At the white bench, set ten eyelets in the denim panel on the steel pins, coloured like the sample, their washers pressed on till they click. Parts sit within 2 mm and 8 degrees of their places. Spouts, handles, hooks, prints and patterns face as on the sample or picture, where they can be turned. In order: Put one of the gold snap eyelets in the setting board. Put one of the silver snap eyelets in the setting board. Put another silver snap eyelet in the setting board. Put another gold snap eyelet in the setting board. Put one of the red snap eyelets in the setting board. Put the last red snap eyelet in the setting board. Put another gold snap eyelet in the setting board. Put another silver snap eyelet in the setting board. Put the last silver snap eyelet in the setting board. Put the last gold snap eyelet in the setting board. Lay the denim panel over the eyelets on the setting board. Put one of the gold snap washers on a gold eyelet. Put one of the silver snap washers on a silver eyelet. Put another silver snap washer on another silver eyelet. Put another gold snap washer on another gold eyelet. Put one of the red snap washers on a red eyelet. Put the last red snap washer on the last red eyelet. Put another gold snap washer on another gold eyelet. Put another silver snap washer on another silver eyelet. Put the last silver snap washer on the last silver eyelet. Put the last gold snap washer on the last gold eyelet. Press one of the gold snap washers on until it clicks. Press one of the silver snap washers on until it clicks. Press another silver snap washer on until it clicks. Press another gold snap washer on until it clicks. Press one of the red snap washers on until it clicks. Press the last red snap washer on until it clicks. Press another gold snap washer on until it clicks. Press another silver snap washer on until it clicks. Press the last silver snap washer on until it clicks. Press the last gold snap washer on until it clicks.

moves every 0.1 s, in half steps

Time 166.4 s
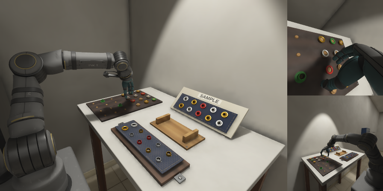C523 R479577442500600499525501597053t513506604i518572605m503572605e406530378

R486520591e514536539
R491528560
R498522530
R501512513
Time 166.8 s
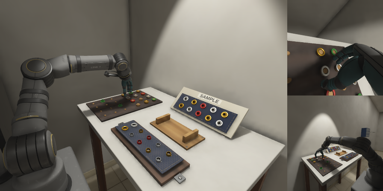C523 R476580454500600500525500597053t513506604i518572605m503572605e408535384

hold
R501500498502500501500
hold
hold
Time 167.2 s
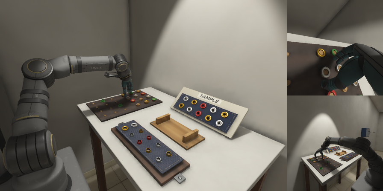C523 R476581455500600500525500597053t513506604i518572605m503572605e409535384

R502514497t500506500i500495500m500494500
R504526498t500512500i500489500m500489500
R504532498t500512500i500488500m500488500
R504528498t500511500i500488500m500488500
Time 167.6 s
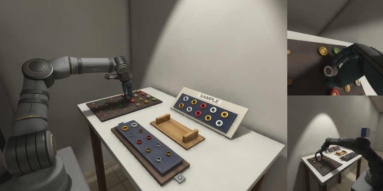C523 R476584455500600500525500597035t513516604i518563605m503563605e408536384

R502518497t500510500i500494500m500495500
Ri500494500m500495500
Rt500503500i500496500m500496500
Rt500500499i500498499m500499499
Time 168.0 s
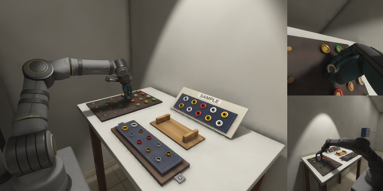C523 R477586454500600500525500597021t513523605i518556606m503556606e408536384

Rt500505498i500496498m500499499
Rt501508498i500495498m500499499
R501492498
R502484497m500498499
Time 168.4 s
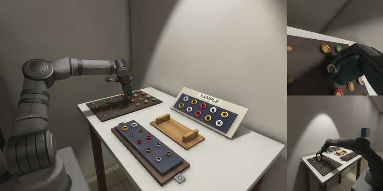C523 R476586454500600500525500597020t513524604i518555605m503556605e408536384

R504466491i499495499m500497499
R505454479t500507498i499494499e498486489
R507452446e489474475
R511456412t500508498e482464460
